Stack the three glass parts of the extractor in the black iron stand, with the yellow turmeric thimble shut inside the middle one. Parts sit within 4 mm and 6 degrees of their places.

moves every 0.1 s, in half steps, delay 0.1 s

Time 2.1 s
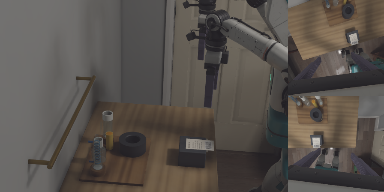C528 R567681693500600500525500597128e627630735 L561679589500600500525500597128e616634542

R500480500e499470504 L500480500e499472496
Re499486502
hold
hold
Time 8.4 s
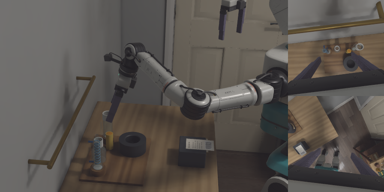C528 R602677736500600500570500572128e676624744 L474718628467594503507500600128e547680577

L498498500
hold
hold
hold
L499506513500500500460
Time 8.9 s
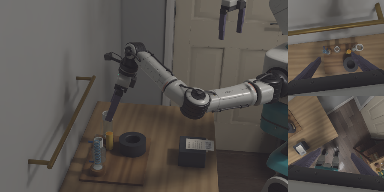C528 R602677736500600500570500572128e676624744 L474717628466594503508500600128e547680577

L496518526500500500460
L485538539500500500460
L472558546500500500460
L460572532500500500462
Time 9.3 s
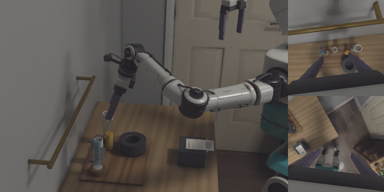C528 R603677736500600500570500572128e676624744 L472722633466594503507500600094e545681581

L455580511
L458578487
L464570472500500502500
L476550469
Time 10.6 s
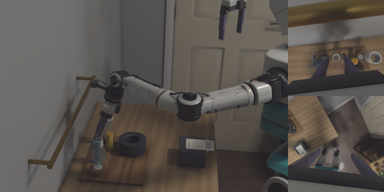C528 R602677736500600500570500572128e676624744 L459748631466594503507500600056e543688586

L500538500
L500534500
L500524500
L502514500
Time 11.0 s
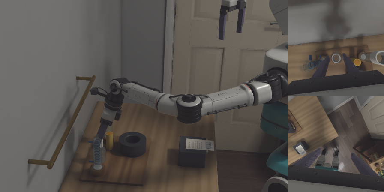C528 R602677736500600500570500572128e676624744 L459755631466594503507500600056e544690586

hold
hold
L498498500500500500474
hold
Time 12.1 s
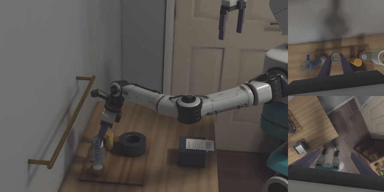C528 R602677736500600500570500572128e676624744 L460757631466594503507500600035e544691586

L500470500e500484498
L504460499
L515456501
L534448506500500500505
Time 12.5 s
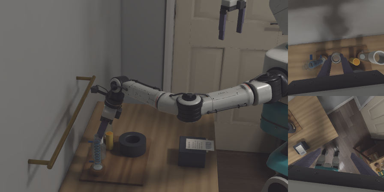C528 R602677736500600500570500572128e676624744 L460751631466594503507500600036e544688585

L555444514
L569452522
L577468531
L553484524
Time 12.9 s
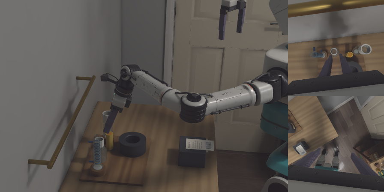C528 R603677736500600500570500572128e676624744 L473739635465594503507500600031e547685577

L519496510
hold
L500500500500500500526
L491504496
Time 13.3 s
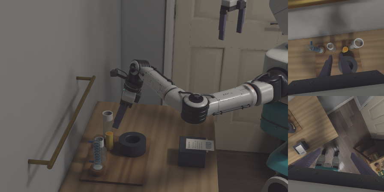C528 R602677736500600500570500572128e676624744 L478738637466594503507500600031e547685577

L475512492
L453526485
L429536478
L431534479
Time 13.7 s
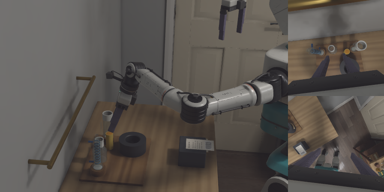C528 R603677736500600500570500572128e676624744 L472741635466594503507500600057e546686579

L449524484500500500500
L471514491
L489506497
hold
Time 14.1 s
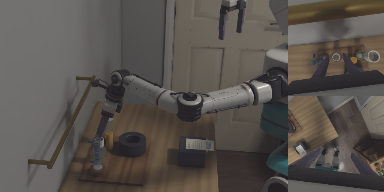C528 R602677736500600500570500572128e676624744 L460747632466594503507500600057e543688586

hold
L500510500
L500524500
L500534500
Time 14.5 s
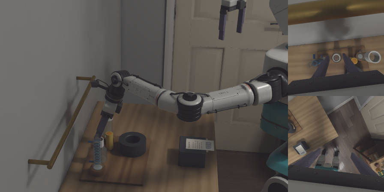C528 R602677736500600500570500572128e676624744 L460747632466594502507500600057e544688585

L500538500
L500534500
L500526500
L500514500
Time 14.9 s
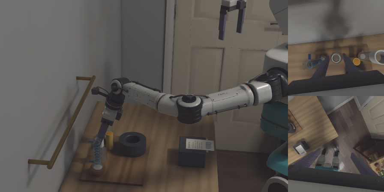C528 R602677736500600500570500572128e676624744 L460756632466594502507500600057e544691586

hold
hold
L500500500500500500474
hold
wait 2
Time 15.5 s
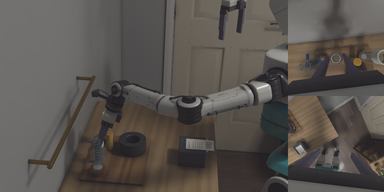C528 R602677736500600500570500572128e676624744 L460757632466594502507500600057e544691586

hold
hold
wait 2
L500482500
L500460500
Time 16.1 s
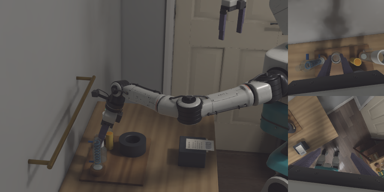C528 R602677736500600500570500572128e676624744 L460757632466594502507500600035e544690585

L507436504
L519422512
L543422527e505474485
L565434540
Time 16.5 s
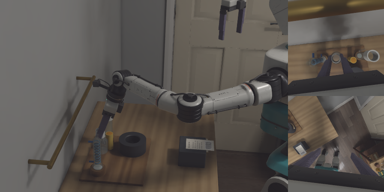C528 R602677736500600500570500572128e676624744 L462744633466594502507500600035e544688584

L581456546
L589478553
L591500554
L586516551
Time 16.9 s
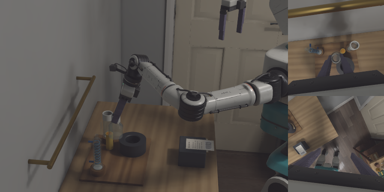C528 R602677736500600500570500572128e676624744 L479734643465594502507500600035e545685581

L562528536
L534530521
L514522509
hold
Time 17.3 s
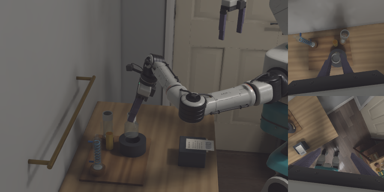C528 R602677736500600500570500572128e676624744 L493739651466594502507500600035e545686581

L500500502
hold
hold
hold
L500508500
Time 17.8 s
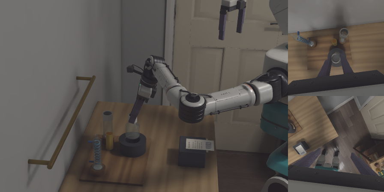C528 R602677736500600500570500572128e676624744 L493739651466594502507500600035e545686581

L500520500
L500526500
L500530500
L502536500
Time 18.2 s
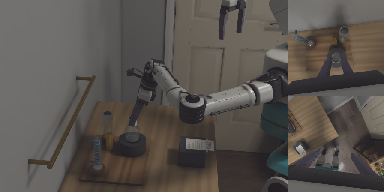C528 R602677736500600500570500572128e676624744 L493745651466594503507500600035e545688581

L501540498
L500530500
L500520500
Le499494502
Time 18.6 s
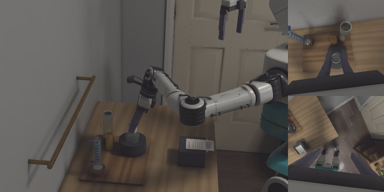C528 R602677736500600500570500572128e676624744 L493752651466594503507500600035e546689580

L500504500
hold
hold
L500504500500500500530
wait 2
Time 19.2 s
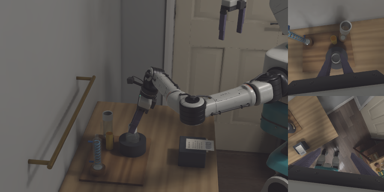C528 R603677736500600500570500572128e676624744 L493752651466594502507500600035e546688580

hold
hold
hold
L500496500
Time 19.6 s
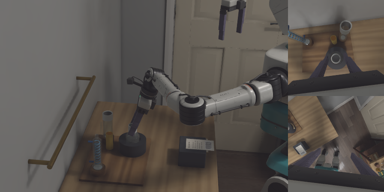C528 R602677736500600500570500572128e676624744 L493752651466594502507500600065e546688580

L500480500
L497460503500502500500
L484436510500510498500
L468420520499518494500
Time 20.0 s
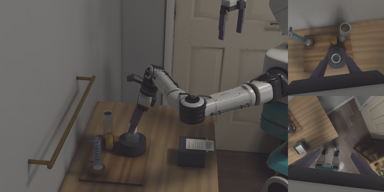C528 R602677736500600500570500572128e676624744 L493748651466594503508500600065e546688580

L448436531498526492500
L430464542498530492500
L419492548499530494500
L417510549499528494500
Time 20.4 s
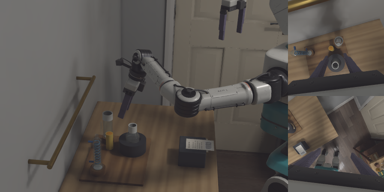C528 R602677736500600500570500572128e676624744 L480734659473596508529500596065e540685597

L433512537500520498500
L453506526498510500500
L474502512499504502500
L491502504
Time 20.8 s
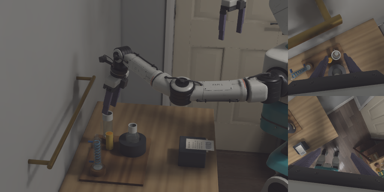C528 R602677736500600500570500572128e676624744 L467736667478597510541500591065e538684612

hold
hold
L500512500
L500524500
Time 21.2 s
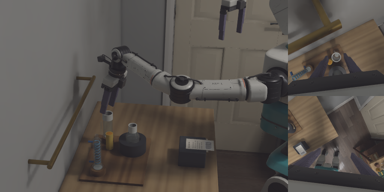C528 R602677736500600500570500572128e676624744 L466736667477597511541500591065e538685611

L500534500e502510491
L500538500e501510494
L500532500e501510496
L500526500
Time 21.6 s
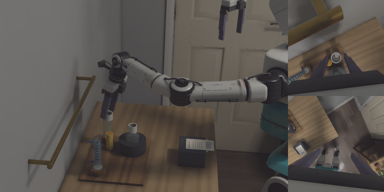C528 R602677736500600500570500572128e676624744 L467743667477597510541500591065e539686611

L500514500
hold
hold
L500500500500500500474
hold
